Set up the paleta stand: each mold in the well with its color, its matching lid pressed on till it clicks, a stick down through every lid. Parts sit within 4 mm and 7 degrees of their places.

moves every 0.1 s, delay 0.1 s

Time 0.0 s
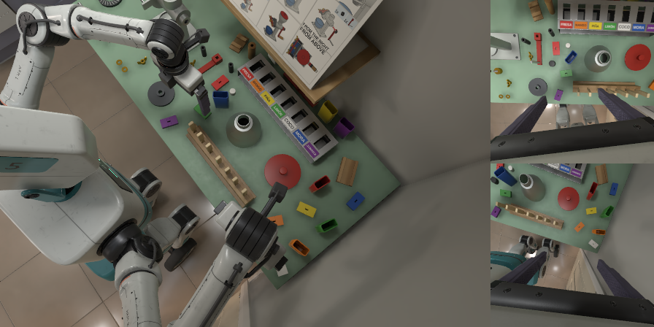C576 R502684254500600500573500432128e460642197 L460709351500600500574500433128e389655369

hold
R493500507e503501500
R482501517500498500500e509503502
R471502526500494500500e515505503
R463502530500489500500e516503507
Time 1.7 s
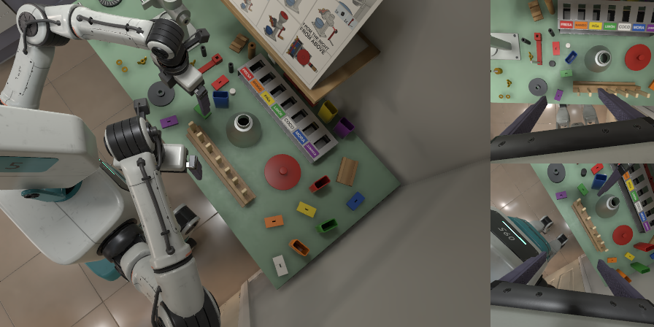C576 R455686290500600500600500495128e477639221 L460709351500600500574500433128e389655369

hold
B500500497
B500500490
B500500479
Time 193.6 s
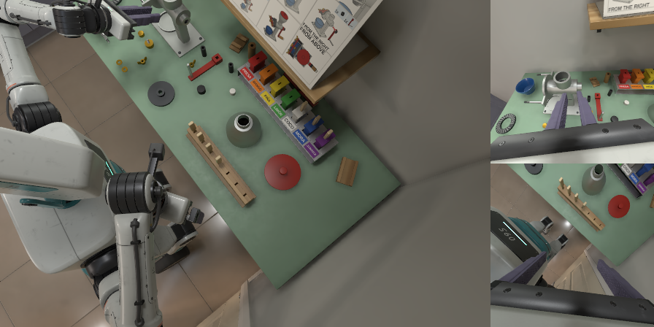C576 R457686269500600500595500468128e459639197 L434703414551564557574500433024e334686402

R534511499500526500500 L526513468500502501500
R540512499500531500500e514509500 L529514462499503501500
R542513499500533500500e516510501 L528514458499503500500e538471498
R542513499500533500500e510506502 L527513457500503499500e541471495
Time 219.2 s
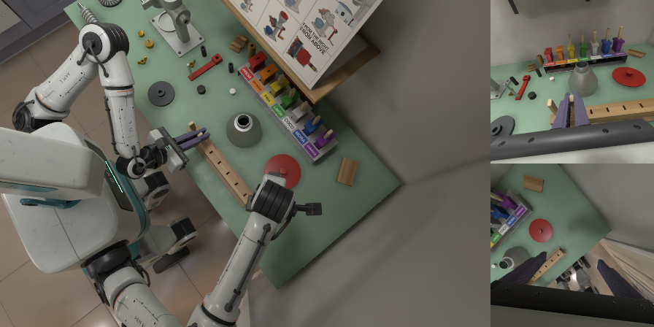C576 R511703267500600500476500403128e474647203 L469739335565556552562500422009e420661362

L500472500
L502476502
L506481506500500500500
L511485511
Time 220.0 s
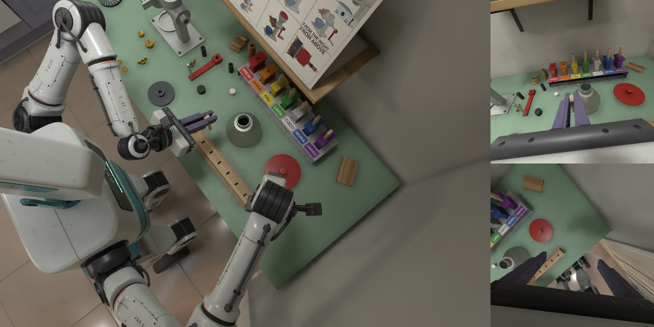C576 R511703267500600500476500403128e474647203 L478721343565556552562500422009e408654371

L536489536e490508518
L535489536e493508515
L535491536e496509512
L535494537e499510510
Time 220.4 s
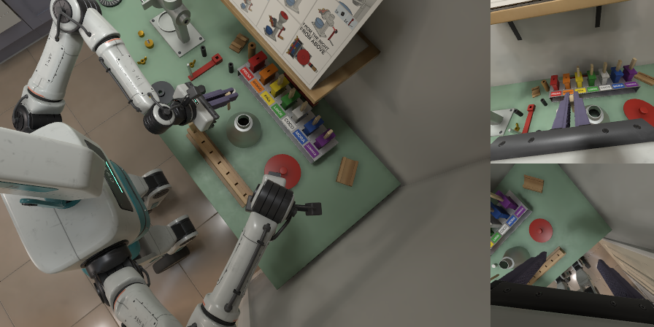C576 R511703267500600500476500403128e474647203 L494717359564557551562500422009e404657379

L536494537e501511508
L536495537501501499500e504511505
L536496537e506512503
L535497536e509512501
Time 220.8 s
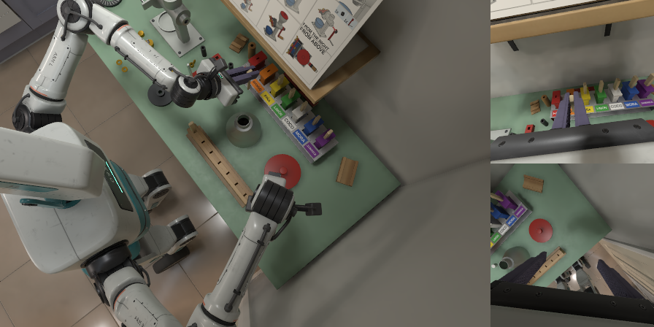C576 R511703267500600500476500403128e474647203 L510714376564557551562501422009e405662382

L532499533e511513500
L526501526e510511499
L519503517e508509498
L511503509501501498500e504506500
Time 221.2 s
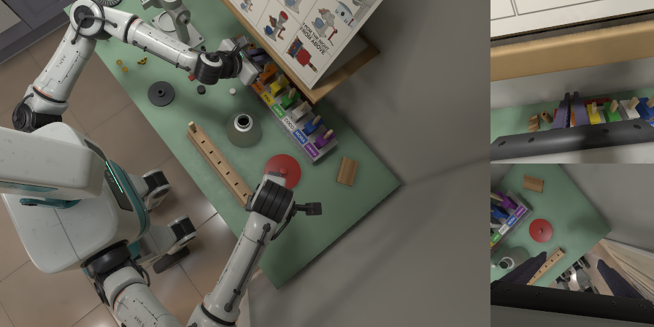C576 R511703268500600500476500403128e474647203 L523714390564557551562501421009e410668382

hold
hold
L500500499
hold
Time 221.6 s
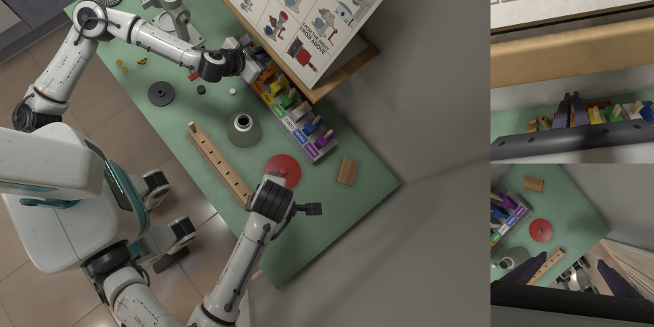C576 R511703267500600500476500403128e474647203 L524715391566555551561500421009e410669382

L500501500
L500502500
L500504500
L500507500
L500508500
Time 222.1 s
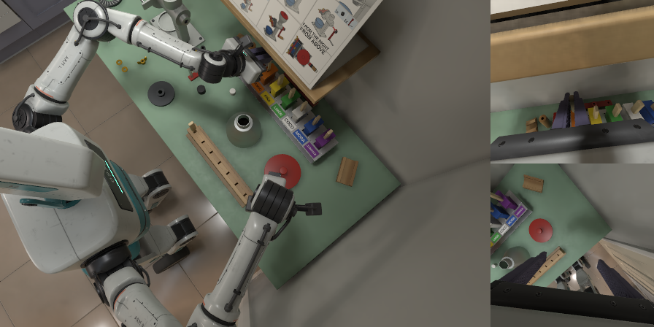C576 R511703267500600500476500403128e474647203 L524717391566555551561500421009e410670382

hold
hold
L500500500499500501500
hold
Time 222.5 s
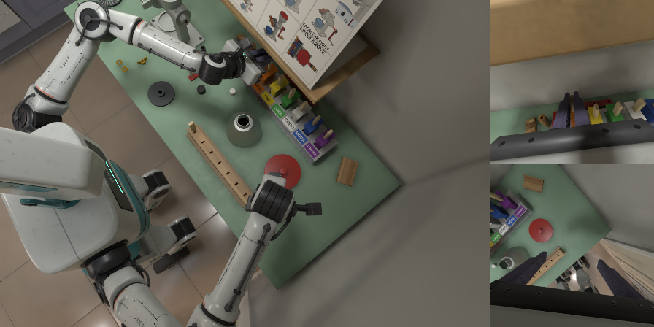C576 R511703267500600500476500403128e474647203 L524718391566556551561500421009e410670383

L500500500500500500500
L500505499
L500514500
L500522500
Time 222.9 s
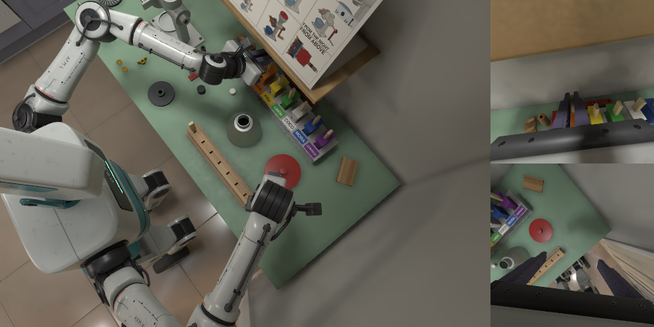C576 R511703267500600500476500403128e474647203 L524719390565556551561500421009e411671383

L500525500e504508501
L500523500
L500518500
L500513500500500500515
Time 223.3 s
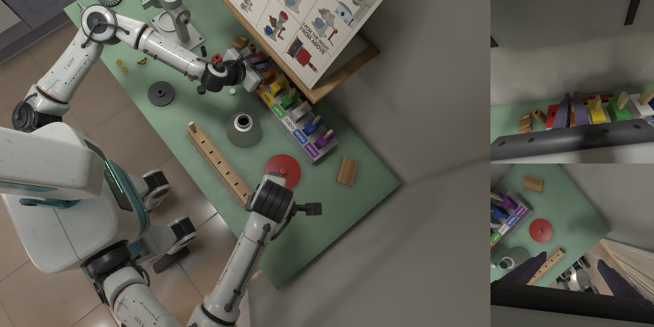C576 R511703267500600500476500403128e474647203 L524729391565556551561500421009e412674383

L500505500
hold
hold
L500493500
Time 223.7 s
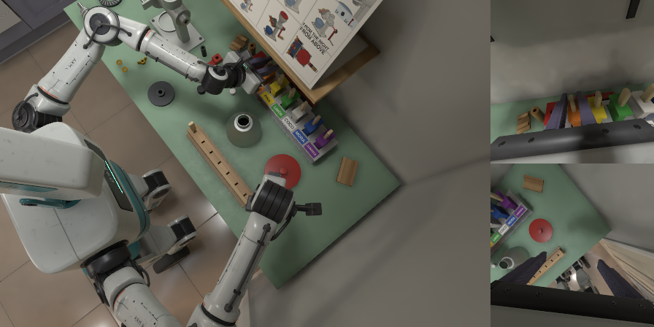C576 R511703267500600500476500403128e474647203 L524732391565556551561500421024e413676384

L500481500
L500473500
L499474499e496487497
L491481494e493485498
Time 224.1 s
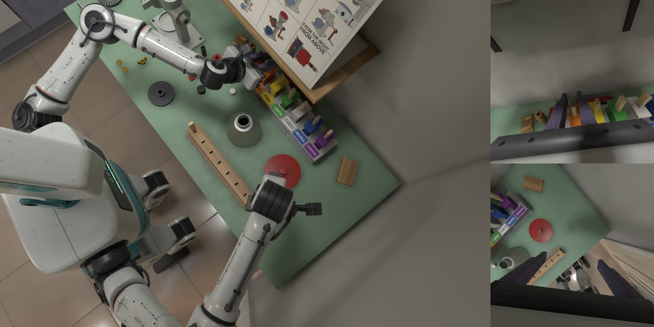C576 R511703267500600500476500403128e474647203 L524724390565556551561500421024e411673383

L480489485
L469496477
L463500471
L461503470500499500506e487488503
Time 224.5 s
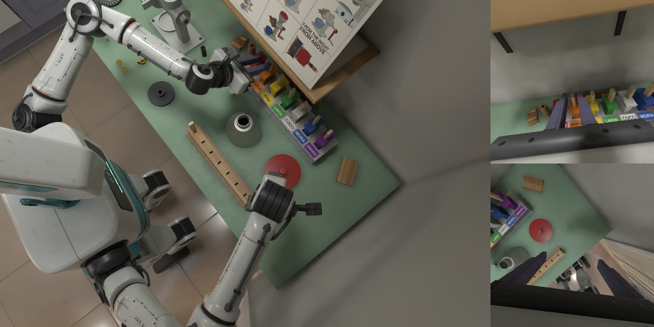C576 R511703268500600500476500403128e474647203 L514719383566556551561500421024e407668384

L460505469e489487500
L459505469e491489499
L459505470e493490498
L460505470e496490496
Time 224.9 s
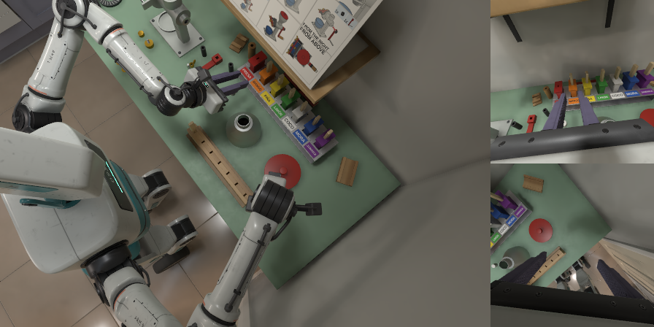C576 R511703267500600500476500403128e474647203 L496721369566555551562500421030e401663385

L460505469e499491494
L459505469e502491491
L459505469e504490488
L461505469500499501500e508490485
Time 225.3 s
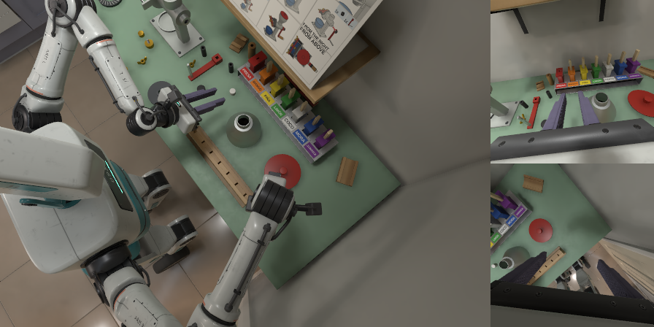C576 R511703268500600500476500403128e474647203 L478723356566555551562500421030e400658383

L464506471e511491483
L470507476e511493484
L479508484e511497488
L489507491e508499492
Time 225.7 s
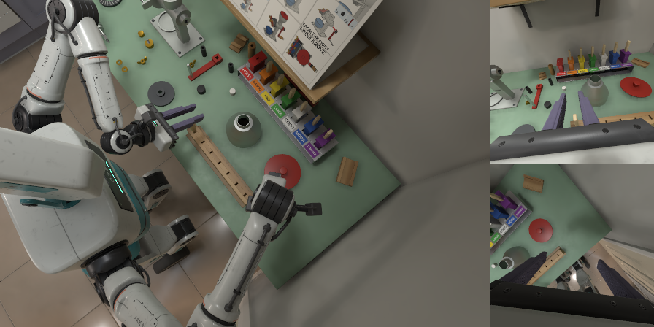C576 R511703267500600500476500403128e474647203 L464725345565555552562500422030e404655377

L496504496
L499501499
hold
hold
L501509499
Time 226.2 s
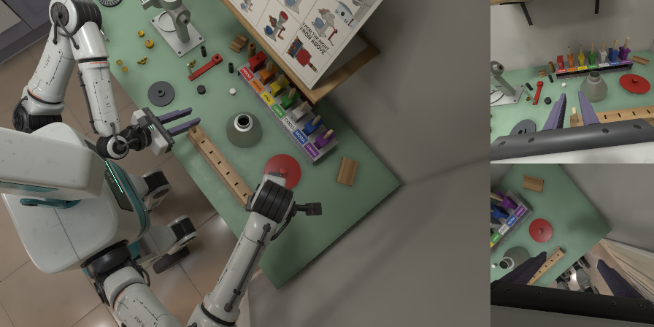C576 R511703268500600500476500403128e474647203 L462726344565556552562500422030e406654374

L501520499
L501526499
L501527499
L500522499
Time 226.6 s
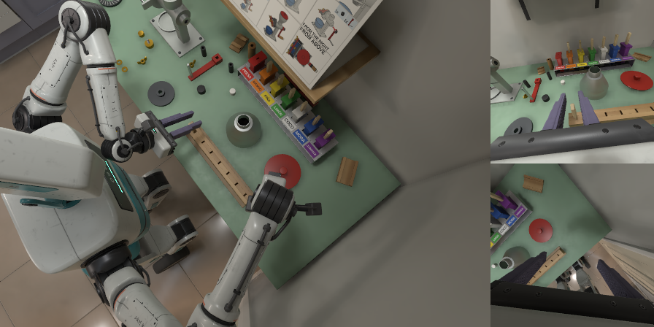C576 R511703268500600500476500403128e474647203 L462735343565556552562500422030e413660372

L500515500
L500508500
L500503500
hold
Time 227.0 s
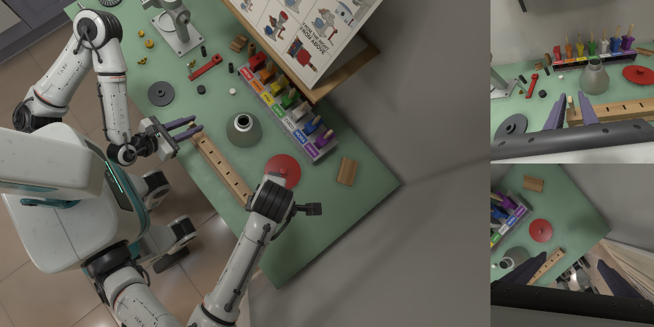C576 R511703268500600500476500403128e474647203 L463741343565556552562500422030e415663371

hold
L500500500499500500477
hold
hold
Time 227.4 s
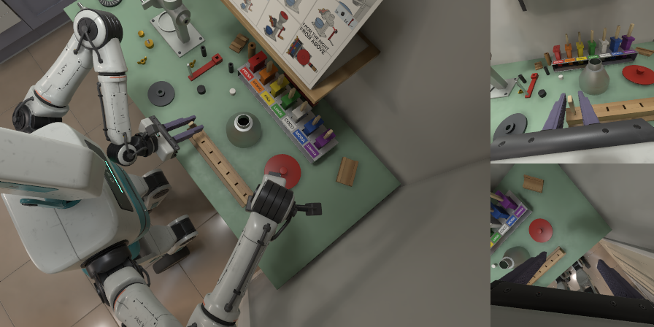C576 R511703268500600500476500403128e474647203 L462741343565556551562500422030e415663372

hold
hold
hold
L500498500
L500487500500500500497e492489500
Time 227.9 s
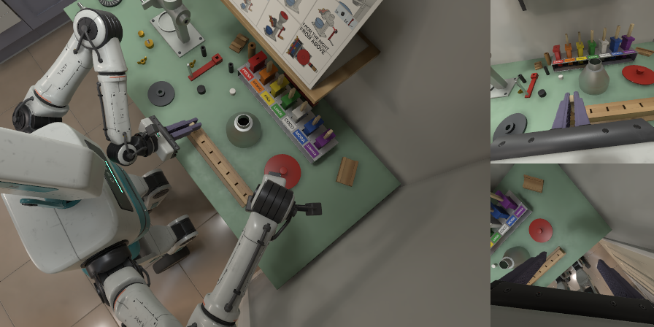C576 R511703267500600500476500403128e474647203 L462741343565556551562500422009e415663372

L500476500
L500473500
L501476502
L505480505
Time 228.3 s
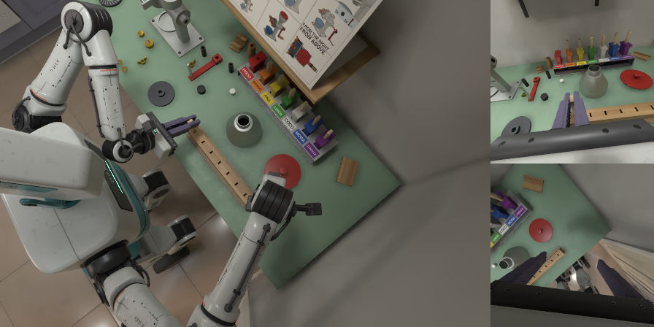C576 R511703267500600500476500403128e474647203 L462733343565556551562499422009e410657373

L508484509501500500500
L515486518
L522485526e478501519
L527486533e477503520
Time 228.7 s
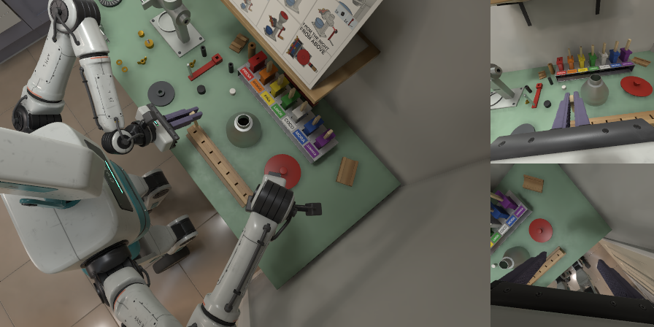C576 R511703267500600500476500403128e474647203 L468724349565556552562500422009e400656380

L531488536e481507520
L532490538e485509518
L532491538e488510515
L532491537e492509512
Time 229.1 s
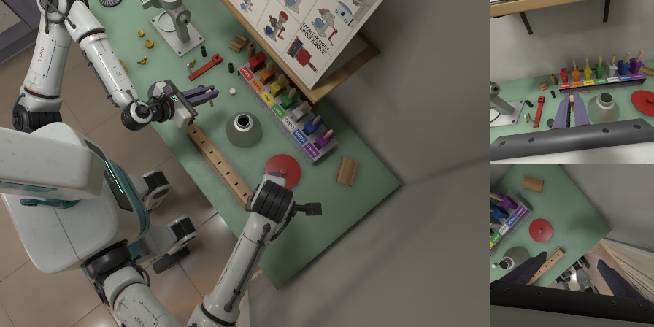C576 R511703268500600500476500403128e474647203 L481719365565556552562500422009e394659388

L531492536e495509509
L532493536e499509506
L534495536500501500500e503509504
L535495537e507509503
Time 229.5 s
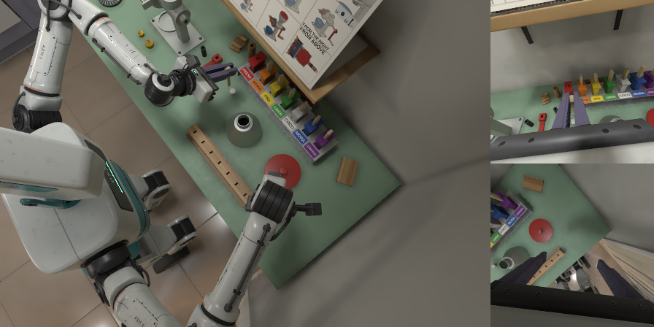C576 R511703267500600500476500403128e474647203 L495716381565556552562500422009e393663391

L535496537e510510501
L533498534e512510499
L529500530e512510498
L522501522e510508498
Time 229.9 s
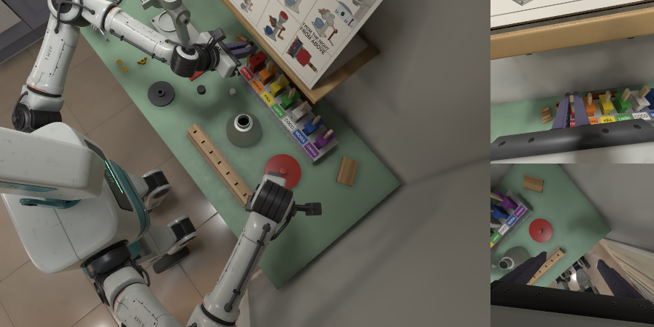C576 R511703268500600500476500403128e474647203 L509714395565557551562500421009e397666391

L514503513
L507503505
hold
hold
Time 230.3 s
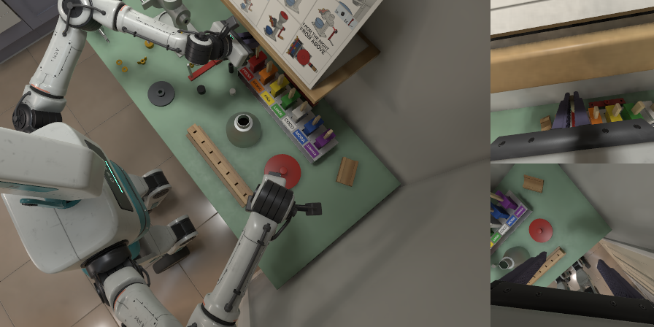C576 R511703268500600500476500403128e474647203 L515715403565556551562500421009e400669390

hold
L501501499
L501503500500501499500
L501506500
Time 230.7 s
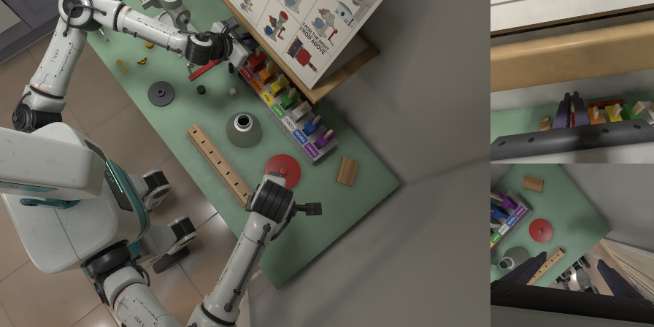C576 R511703267500600500476500403128e474647203 L516715402565556551562500421009e400669390

L500508500
L500506499
hold
hold
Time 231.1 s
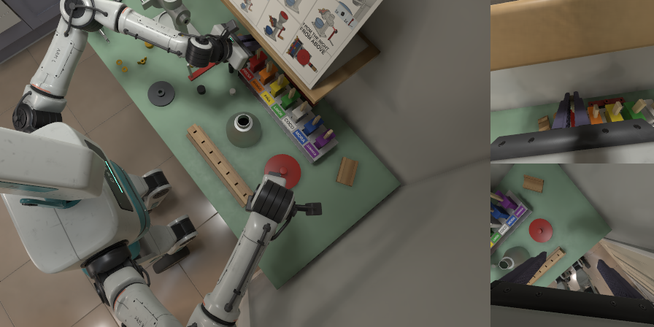C576 R511703267500600500476500403128e474647203 L516718402566556551561500421009e400670391

hold
L500510500
L500520500
L500525501e505508501
L500524500
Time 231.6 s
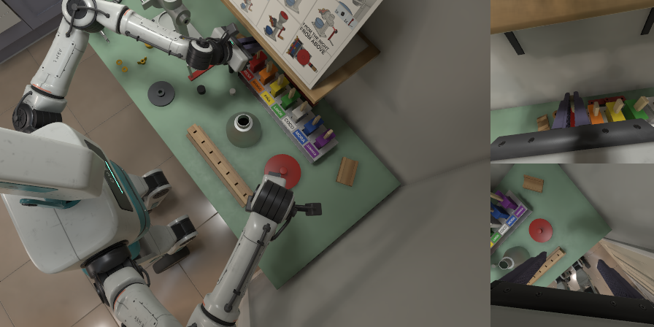C576 R511703267500600500476500403128e474647203 L516722402566556551561500421009e401672391

L500520500
L500516500499500500515
L500509500
hold
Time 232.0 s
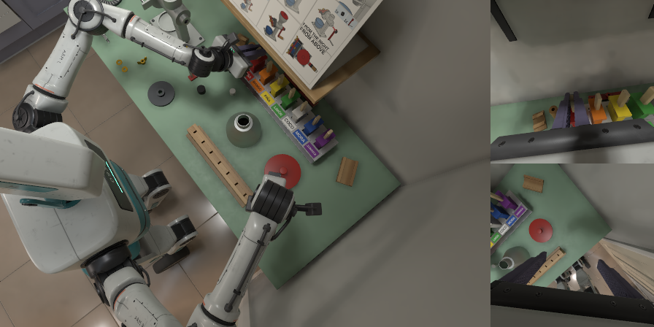C576 R511703268500600500476500403128e474647203 L516731402566556550561499421009e402676392

hold
L500498500
L500488500
L500476500
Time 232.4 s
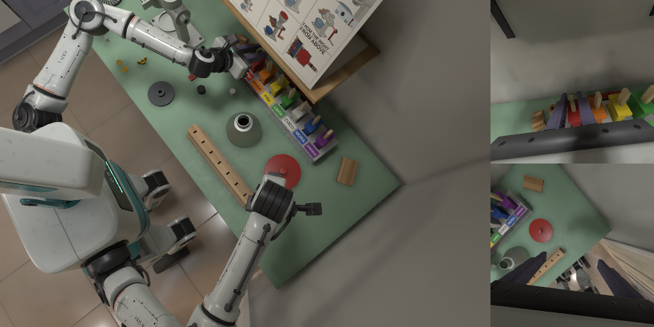C576 R511703268500600500476500403128e474647203 L516731402566556550561499421024e402676392

L499472501e496485496
L496475503e494486498
L485481508
L472486514
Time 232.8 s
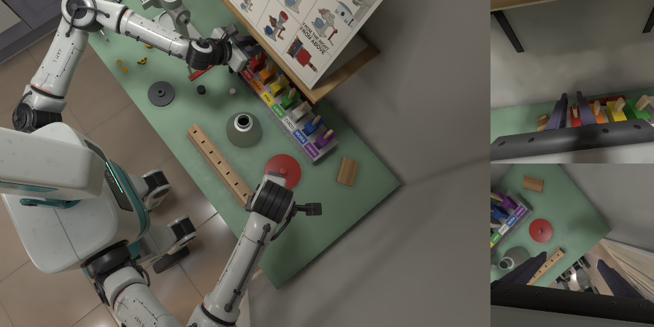C576 R511703267500600500476500403128e474647203 L514720403566556550561499421024e397670393

L462489520
L458492522501499500500
L456496523e456501514
L457498523e455503512
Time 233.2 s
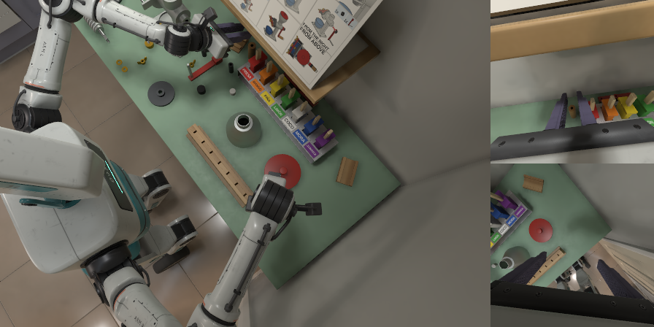C576 R511703268500600500476500403128e474647203 L497716412566555551561500421024e379670400

L459498521e456507510
L463498519
L472498514
L481499509
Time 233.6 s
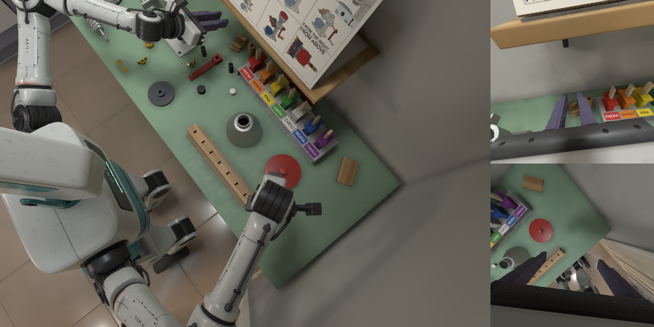C576 R511703268500600500476500403128e474647203 L480715421566555551561499421024e362674404

L491499505
hold
hold
hold
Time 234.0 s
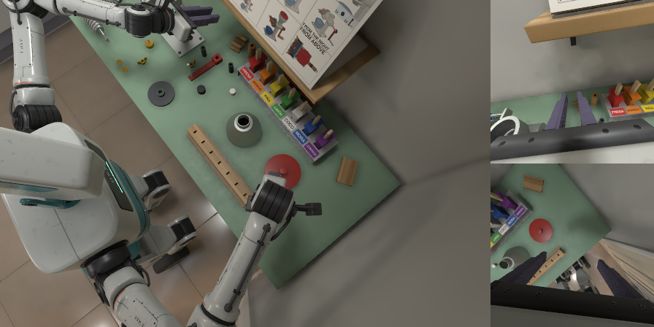C576 R511703267500600500476500403128e474647203 L477714423566555551562500421024e359675404

hold
L500501500500500501500
hold
hold
hold
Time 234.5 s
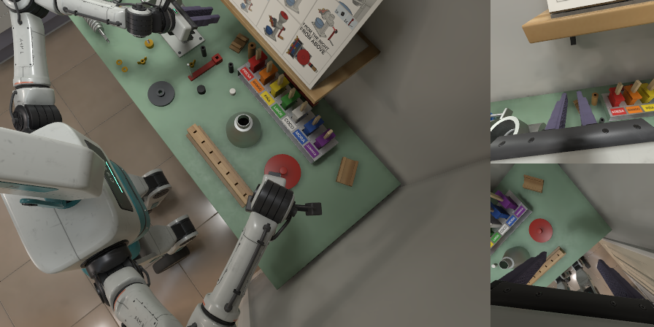C576 R511703267500600500476500403128e474647203 L477714423565556551562500421024e360675404

hold
hold
hold
hold
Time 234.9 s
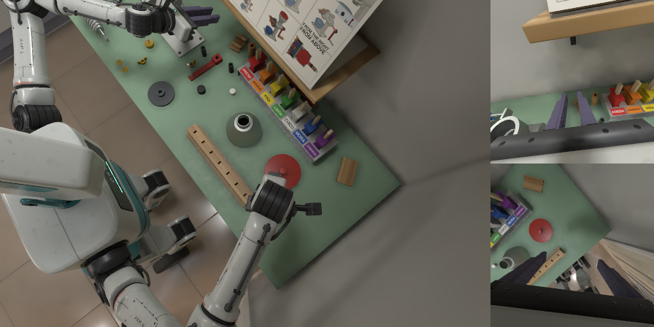C576 R511703267500600500476500403128e474647203 L477714423565556551562500421024e360675404

hold
hold
hold
hold
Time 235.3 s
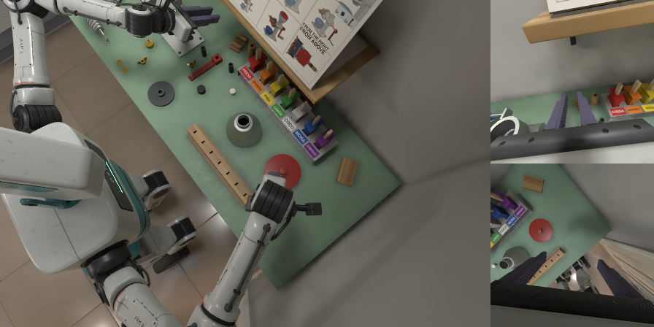C576 R511703268500600500476500403128e474647203 L477714423565556551562500421024e360675404

done
